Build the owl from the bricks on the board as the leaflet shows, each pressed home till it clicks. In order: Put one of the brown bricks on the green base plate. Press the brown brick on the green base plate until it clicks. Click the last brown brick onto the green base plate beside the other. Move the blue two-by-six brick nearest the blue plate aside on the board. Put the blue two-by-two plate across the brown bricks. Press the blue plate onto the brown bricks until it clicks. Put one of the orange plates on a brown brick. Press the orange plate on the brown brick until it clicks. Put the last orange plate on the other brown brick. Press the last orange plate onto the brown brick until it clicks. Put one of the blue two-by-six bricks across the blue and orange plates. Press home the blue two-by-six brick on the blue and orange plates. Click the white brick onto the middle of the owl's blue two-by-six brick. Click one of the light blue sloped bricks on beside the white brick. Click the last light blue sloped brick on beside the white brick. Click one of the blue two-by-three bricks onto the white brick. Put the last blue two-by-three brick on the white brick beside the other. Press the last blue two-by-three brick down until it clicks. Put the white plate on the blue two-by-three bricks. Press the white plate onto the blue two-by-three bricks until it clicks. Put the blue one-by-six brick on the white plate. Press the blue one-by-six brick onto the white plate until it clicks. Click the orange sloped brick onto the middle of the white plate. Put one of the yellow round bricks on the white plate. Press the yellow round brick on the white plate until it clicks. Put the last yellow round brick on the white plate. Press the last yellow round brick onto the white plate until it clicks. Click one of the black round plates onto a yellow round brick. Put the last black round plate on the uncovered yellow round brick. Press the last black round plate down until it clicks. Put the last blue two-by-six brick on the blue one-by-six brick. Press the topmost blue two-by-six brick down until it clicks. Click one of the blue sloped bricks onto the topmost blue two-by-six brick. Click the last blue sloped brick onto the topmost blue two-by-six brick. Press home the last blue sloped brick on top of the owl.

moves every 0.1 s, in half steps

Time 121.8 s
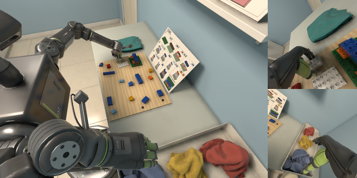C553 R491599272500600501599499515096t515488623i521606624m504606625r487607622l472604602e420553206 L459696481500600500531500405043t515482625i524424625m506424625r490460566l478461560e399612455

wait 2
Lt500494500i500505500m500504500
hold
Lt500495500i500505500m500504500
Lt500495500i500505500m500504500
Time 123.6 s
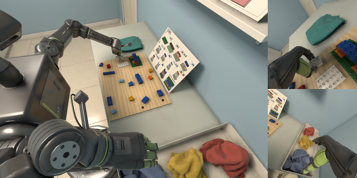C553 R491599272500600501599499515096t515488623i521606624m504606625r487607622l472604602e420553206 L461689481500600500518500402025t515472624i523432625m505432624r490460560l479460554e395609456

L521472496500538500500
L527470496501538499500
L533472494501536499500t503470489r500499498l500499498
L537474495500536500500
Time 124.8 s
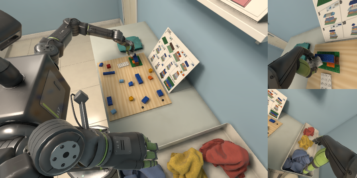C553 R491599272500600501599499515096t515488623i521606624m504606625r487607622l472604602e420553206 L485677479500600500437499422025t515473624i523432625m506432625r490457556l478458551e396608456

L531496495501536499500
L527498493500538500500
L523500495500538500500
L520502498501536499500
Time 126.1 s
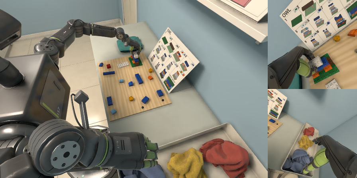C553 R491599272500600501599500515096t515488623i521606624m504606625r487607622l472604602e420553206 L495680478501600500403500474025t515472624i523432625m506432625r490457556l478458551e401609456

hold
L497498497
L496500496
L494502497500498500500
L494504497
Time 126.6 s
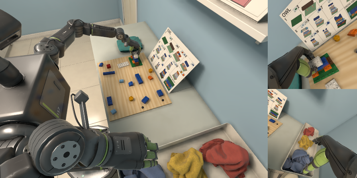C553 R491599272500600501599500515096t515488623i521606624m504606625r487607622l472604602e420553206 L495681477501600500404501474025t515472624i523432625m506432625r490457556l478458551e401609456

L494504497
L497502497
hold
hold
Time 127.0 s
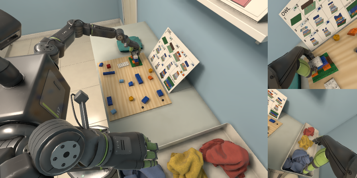C553 R491599272500600501599500515096t515488623i521606624m504606625r487607622l472604602e420553206 L494682477500600500404500473025t515472624i523432625m506432625r490457556l478458551e401610456

hold
L499500499499500499500
hold
L500502497
L500502497
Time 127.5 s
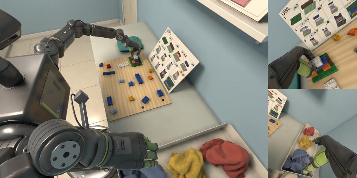C553 R491599272500600501599499515096t515488623i521606624m504606625r487607622l472604602e420553206 L494682477501600499404501473025t515473624i523432625m506432625r490457556l478458551e401610456

L499506499
L499512499
L499516499
L499520499
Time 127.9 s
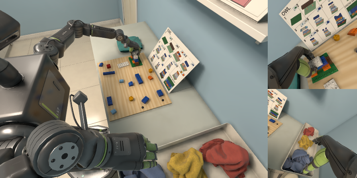C553 R491599272501600501599499515096t515488623i521606624m504606625r487607622l472604602e420553206 L494683477502600499404502473025t515473624i523432625m506432624r490457556l478458551e401610455

L499526499
L499528499
L499528499
L499522499
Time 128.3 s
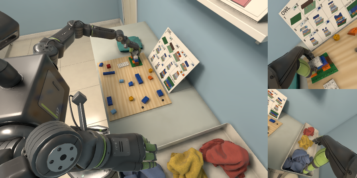C553 R490599271501600501599499515096t515488623i521606624m504606625r487607622l472604602e420553206 L494684477502600499404502473025t515473624i523433625m506432624r490457556l478458551e401611455

L499512499
L499502499
L499502499
L499502499
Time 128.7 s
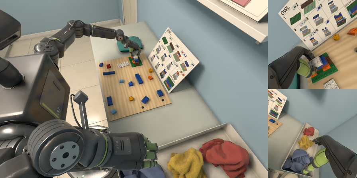C553 R491599272500600501599499515096t515488623i521606624m504606625r487607622l472604602e420553206 L495683477501600499404501473025t515473624i523433625m506432624r490457556l478458551e401610455

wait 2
Lt502484496i499508498m500507498
L499500499t500501500i500501500m500501500
Lt500502500i500498500m500498500
Lt500504500i500496500m500496500
Lt500507500i500493500m500492500r500501502l500501501
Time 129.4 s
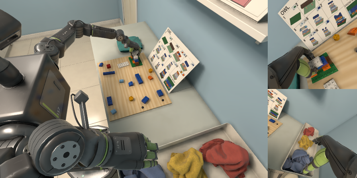C553 R491599272500600501599500515096t515488623i521606624m504606625r487607622l472604602e420553206 L495684477501600499404501473031t515476624i523430625m506430625r490457556l478458551e401611455

Li500494500r501503503l501503503
Lt500504500i500497500m500498500r500502506l501502505
Lr500501504l501501503
L499488499t501500500i500501500r500500503l500500502
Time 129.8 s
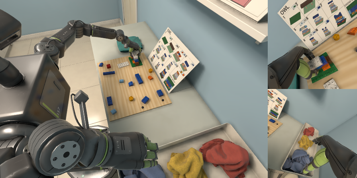C553 R491599272500600501599500515096t515488623i521606624m504606625r487607622l472604602e420553206 L494684477501600499404501473042t514482624i523425625m506425625r490460561l479461555e401611455

L499472499r500500502l500499503
L497462491500504500500r500500502
L493464479500510500500r500500502
L488472464500518500500r500500502l500500501
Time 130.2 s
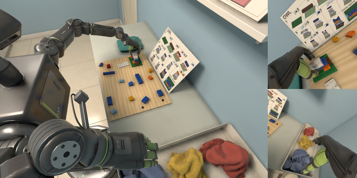C553 R491599272500600501599500515096t515488623i521606624m504606625r487607622l472604602e420553206 L494678475501600499403501476041t515482624i523425625m506425625r490460564l478460558e399608456

L484480452500528500500r500500502
L481486443500536500500r500500502
L480488439500538500500l501501501
L479492437500536500500
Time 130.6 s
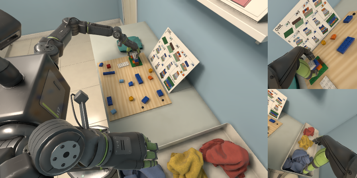C553 R491599272500600501599500515096t515488623i521606624m504606625r487607622l472604602e420553206 L490675464501600499400501501041t515482624i523425625m506425625r490460566l478461559e394606456

L480494436500536500500
L480494436500536500500
L481496437500536500500
L481496437497536500500
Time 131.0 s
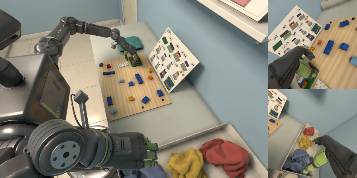C553 R491599272500600501599500515096t515488623i521606624m504606625r487607622l472604602e420553206 L486674450500600500404500528041t515482624i523425625m506425625r490460566l479461560e392605457

L480496436497536500500
L479498437500536500500
L479500437500536500500
L481500437500536500500
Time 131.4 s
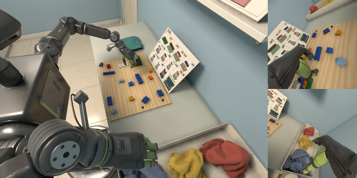C553 R491599272500600501599499515096t515488623i521606624m504606625r487607622l472604602e420553206 L482674436500600499415501553041t515482624i523425625m506425625r490460566l479461560e391606457

L481500437500536500500
L480500436500536500500
L480500436500536500500
L481502437500536500500
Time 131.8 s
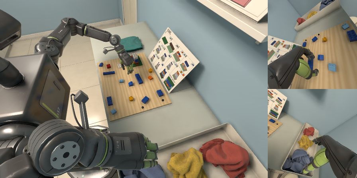C553 R491599272500600501599499515096t515488623i521606624m504606625r487607622l472604602e420553206 L478674422500600499433501575041t515482624i523425625m506425625r490460566l479461560e393607456

L481502437499536501500e521504499
L479502437499536501500
L480502439500536500500
L480504436500536500500
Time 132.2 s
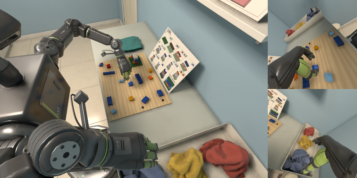C553 R491599272500600501599499515096t515488623i521606624m504606625r487607622l472604602e420552206 L474675411500600499453501588041t515482624i523425625m506425625r490460566l479461560e398609456

L481502437500536500500
L480504439500536500500
L480504439500536500500
L479506437500536500500
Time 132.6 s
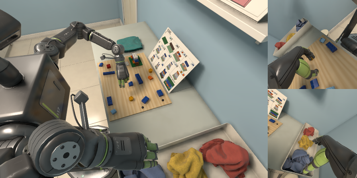C553 R491599272500600501599500515096t515488623i521606624m504606625r487607622l472604602e420552206 L470677395499600500483500599041t515482624i523425625m506425625r490460566l479461560e406613454

L480506439500536500500
L479506437500536500500
L481506437499534499500e547516483
L481508437499536499500
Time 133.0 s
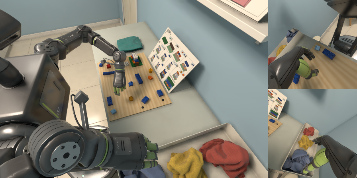C553 R491599272500600501599500515096t515488623i521606624m504606625r487607622l472604602e420553206 L466678381500600500510500599041t515482624i523425625m506425625r490460566l479461560e415617451

L480508439500536500500
L479508440500536500500
L480510442500536500500
L481512443500536500500
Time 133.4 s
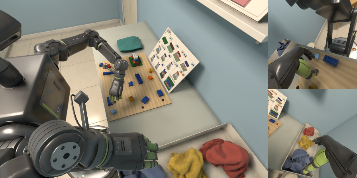C553 R491599272500600501599499515096t515488623i521606624m504606625r487607622l472604602e420553206 L462681368500600500538500593041t515482624i523425625m506425625r490460566l479461560e427622445

L483514447500536500500
L484514454500536500500
L487514463499536499500
L488514470499534499500e539508465
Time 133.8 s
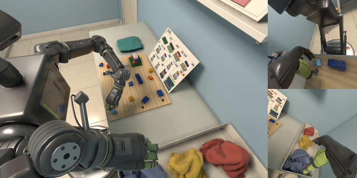C553 R491599272500600501599500515096t515488623i521606624m504606625r487607622l472604602e420553206 L459684358500600500562500579041t515482624i523425625m506425625r490460566l479461560e437627436

L489514477500534500500
L493512484500530500500
L496512490500524500500
L497508497500514500500
